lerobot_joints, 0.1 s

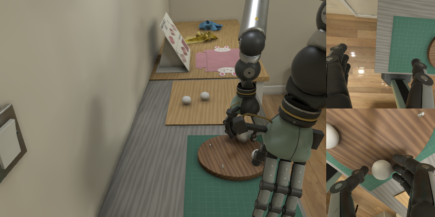R joints 111 17 -134 113 -48 5 -145, 458 -105 50, 0 0 -100, 82 -58 0, 50, tips 0 -35 145, 23 33 147, 0 33 147, -23 32 146. L joints 140 65 -135 125 -71 5 -125, 485 346 221, 26 -1 -97, 0 -100 1, 126, tips 0 76 145, 23 -74 147, 0 -74 147, -23 -74 147. Torso joints 726. Base. Camera 599 802 617, 12 -88 -45, -99 -10 -7
{"right_j1.pos": 111.4, "right_j2.pos": 17.1, "right_j3.pos": -134.1, "right_j4.pos": 112.6, "right_j5.pos": -48.0, "right_j6.pos": 5.5, "right_j7.pos": -145.2, "right_grip.pos": 39, "right_thumb_x.pos": 0.0, "right_thumb_y.pos": -34.6, "right_thumb_z.pos": 145.2, "right_index_x.pos": 23.0, "right_index_y.pos": 32.8, "right_index_z.pos": 146.6, "right_middle_x.pos": 0.0, "right_middle_y.pos": 32.8, "right_middle_z.pos": 146.8, "right_ring_x.pos": -23.0, "right_ring_y.pos": 32.2, "right_ring_z.pos": 146.1, "left_j1.pos": 140.4, "left_j2.pos": 64.6, "left_j3.pos": -135.3, "left_j4.pos": 124.8, "left_j5.pos": -71.0, "left_j6.pos": 4.9, "left_j7.pos": -124.9, "left_grip.pos": 100, "left_thumb_x.pos": 0.0, "left_thumb_y.pos": 75.7, "left_thumb_z.pos": 144.9, "left_index_x.pos": 23.0, "left_index_y.pos": -74.0, "left_index_z.pos": 146.6, "left_middle_x.pos": 0.0, "left_middle_y.pos": -74.0, "left_middle_z.pos": 146.6, "left_ring_x.pos": -23.0, "left_ring_y.pos": -74.0, "left_ring_z.pos": 146.6, "t1.pos": 725.8, "forward.pos": 0.0, "left.pos": 0.0, "turn_left.pos": 0.0}

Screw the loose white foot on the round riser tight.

{"right_j1.pos": 111.4, "right_j2.pos": 17.1, "right_j3.pos": -134.1, "right_j4.pos": 112.6, "right_j5.pos": -48.0, "right_j6.pos": 5.4, "right_j7.pos": -145.1, "right_grip.pos": 35, "right_thumb_x.pos": 0.0, "right_thumb_y.pos": -30.6, "right_thumb_z.pos": 145.2, "right_index_x.pos": 23.0, "right_index_y.pos": 29.8, "right_index_z.pos": 146.6, "right_middle_x.pos": 0.0, "right_middle_y.pos": 28.8, "right_middle_z.pos": 146.8, "right_ring_x.pos": -23.0, "right_ring_y.pos": 29.2, "right_ring_z.pos": 147.1, "left_j1.pos": 140.4, "left_j2.pos": 64.6, "left_j3.pos": -135.3, "left_j4.pos": 124.8, "left_j5.pos": -71.0, "left_j6.pos": 4.9, "left_j7.pos": -124.9, "left_grip.pos": 100, "left_thumb_x.pos": 0.0, "left_thumb_y.pos": 75.7, "left_thumb_z.pos": 144.9, "left_index_x.pos": 23.0, "left_index_y.pos": -74.0, "left_index_z.pos": 146.6, "left_middle_x.pos": 0.0, "left_middle_y.pos": -74.0, "left_middle_z.pos": 146.6, "left_ring_x.pos": -23.0, "left_ring_y.pos": -74.0, "left_ring_z.pos": 146.6, "t1.pos": 725.8, "forward.pos": -0.1, "left.pos": -0.1, "turn_left.pos": 0.0}
